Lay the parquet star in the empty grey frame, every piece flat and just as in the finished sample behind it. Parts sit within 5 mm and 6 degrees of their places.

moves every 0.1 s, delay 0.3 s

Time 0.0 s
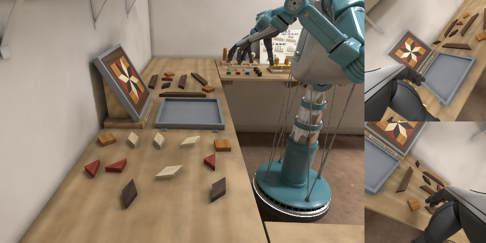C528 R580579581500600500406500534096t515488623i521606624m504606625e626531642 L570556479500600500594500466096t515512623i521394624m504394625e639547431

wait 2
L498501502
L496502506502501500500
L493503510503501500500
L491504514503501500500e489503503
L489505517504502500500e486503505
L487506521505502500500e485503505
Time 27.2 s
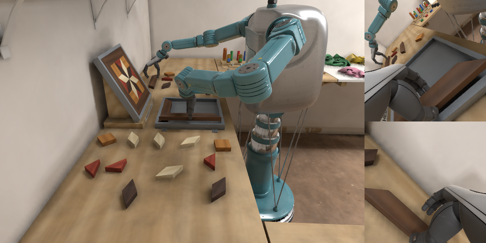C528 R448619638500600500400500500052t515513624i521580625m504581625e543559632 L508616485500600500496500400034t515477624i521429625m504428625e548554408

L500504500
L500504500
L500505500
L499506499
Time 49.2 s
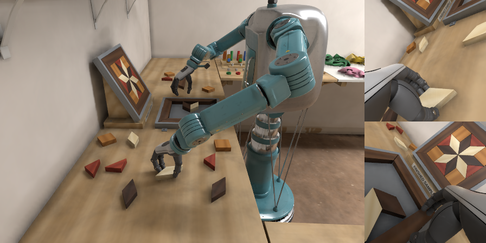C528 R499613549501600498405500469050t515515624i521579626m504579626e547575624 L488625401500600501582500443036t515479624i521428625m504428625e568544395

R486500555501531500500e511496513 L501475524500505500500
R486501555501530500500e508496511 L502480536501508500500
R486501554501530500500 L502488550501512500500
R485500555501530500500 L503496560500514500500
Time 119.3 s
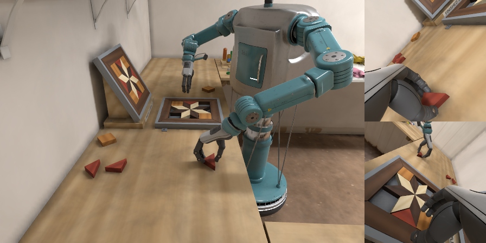C528 R505606545500600499475499403044t515517624i521576625m504576625e513564641 L524625417500600500599500486029t515475624i521433625m503430625e612549423

R479486534501508500500 L501477519500499500500
R483489528500507500500 L502482530500499499500
R488492519500505500500 L502490541500499498500
R492495511500504500500 L502496548500499498500
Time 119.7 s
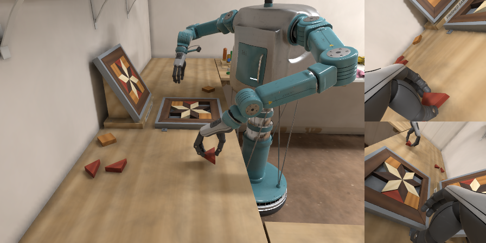C528 R494599562500600500463500407044t515517624i521576625m504576625e519550655 L523618419500600500599500486029t515475624i521433625m504430625e614546422

R496498505 L503500552500499498500
L503500553501498498500e489502502
L503500553501498498500e486503503
L503500552500499498500e483506504
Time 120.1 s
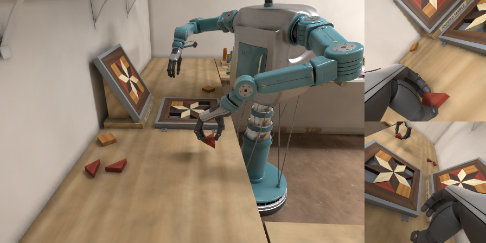C528 R489595571500600500455499411044t515517624i521576625m504576625e523542661 L525613435502600499599498488029t515475624i521433625m504430625e615543421

L503500553500499498500e479508506
L503500553500498498500
L502500553501498498500
L502500553501499498500
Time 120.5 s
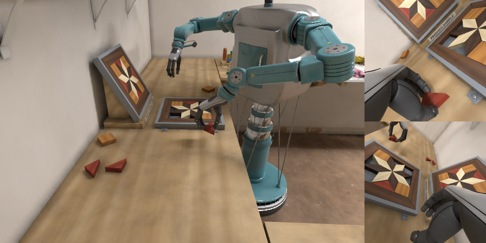C528 R489595571500600500455500411044t515517624i521576625m504576625e523542661 L526613458505600499599495490029t515475624i521433625m504430625e610545422

L503500552500499498500
L503500552500499498500e464511520
L503500553500499498500e462510524
L503500551500499498500e462510528
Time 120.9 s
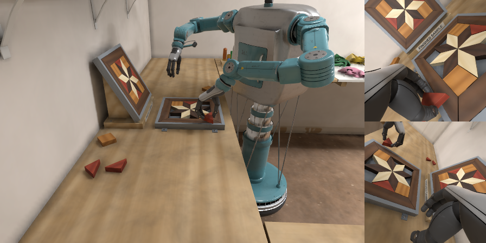C528 R489595571500600500455500411044t515517624i521576625m504576625e523542661 L527613480508600500599492492029t515475624i521433625m504430625e599550427

L503503545500499498500
L502505536500499498500
L501506524500499499500
L501507515
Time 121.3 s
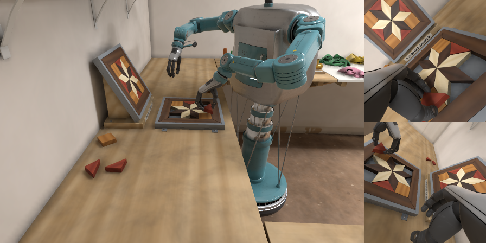C528 R489595571500600500455500411044t515517624i521576625m504576625e523542661 L529613503511599500599489494029t515475624i521433625m504430625e583554437

L501505507
Lt500488497i500507498
hold
hold
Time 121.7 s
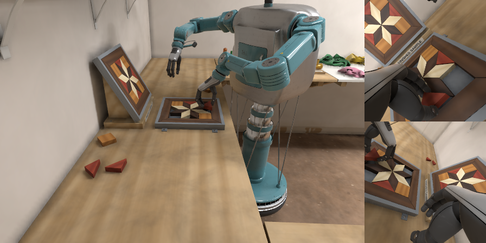C528 R489595571500600500455500411044t515517624i521576625m504576625e523542661 L530616514513599499599487495029t515475624i521433625m504430625e576559445

L499502500500503499500
L499504500500505499500
L499504499
L499504499
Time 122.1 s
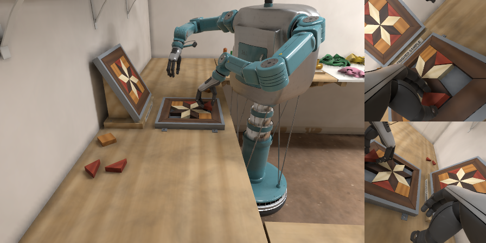C528 R489595571500600500455500411044t515517624i521576625m504576625e523542661 L530616515512599500599488495029t515475624i521433625m504430625e575559445

L498504500
L497503501500501501500
L499503500500501502500
L501504500500500504500
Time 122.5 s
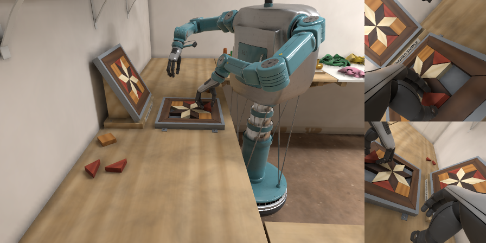C528 R489595571500600500455500411044t515517624i521576625m504576625e523542661 L529618514513599499599487491029t515475624i521433625m504430625e576559445

L503504500500500508500
L503504500500500511500
L503502500500500508500
hold
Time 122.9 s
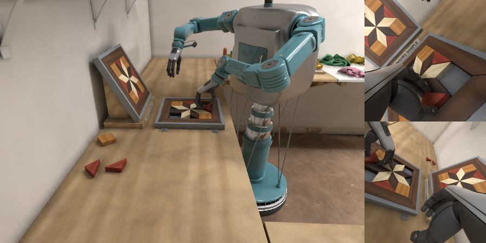C528 R489595571500600500455500411044t515517624i521576625m504576625e523542661 L529619515510599499599490490029t515475624i521433625m504430625e577561445

L500501500
hold
hold
Lt501491498i500505499
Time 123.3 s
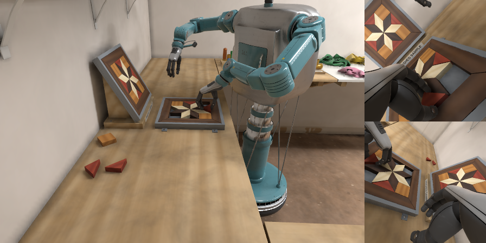C528 R489595571500600500455500411044t515517624i521576625m504576625e523542661 L529620515499600499600500490029t515475624i521433625m504430625e580563444

Lt500497500i500502500m500502500
Lt500501500i500499500m500499500
Lt500501500i500499500m500498500
Lt500502500i500498500m500498500
Lt500503500i500497500m500497500
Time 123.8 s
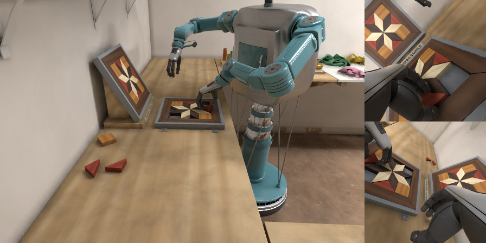C528 R489595571500600500455500411044t515517624i521576625m504576625e523542661 L529620515500600499600500490030t515476624i522433625m504430626e579563444

Lm500497500
Lt500503500i499497500m500497500
Lt500503500
Lt500503500m500498500
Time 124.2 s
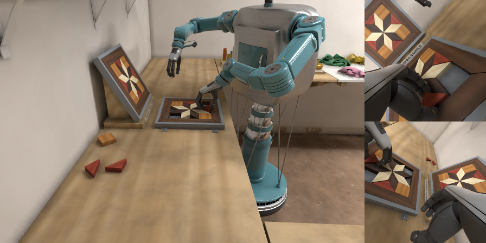C528 R489595571500600500455500411044t515517624i521576625m504576625e523542661 L529620515500600499600500490034t515478624i522430625m504427625e579563444

L500500500
L500495500
L500488500t500504500i500495500m500497500e497491498
L500483500t500505500i500493500m500496500e496488497
